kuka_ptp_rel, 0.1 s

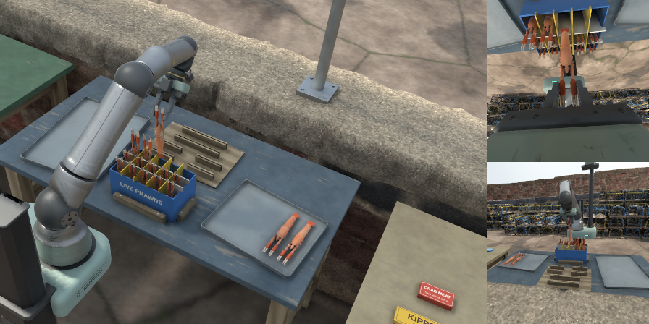R joints 17 39 28 75 -10 107 12, 510 -1 342, -60 1 -80, -1 -100 -1, 33. Torso joints 583. Base. Camera -639 -761 1401, 69 27 -67, 45 -88 11

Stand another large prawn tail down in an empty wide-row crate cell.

PTP_REL {A1 -0.04, A2 1.00, A3 -0.12, A4 0.48, A5 -0.20, A6 -0.96, A7 0.05}
GRIP(26.8)
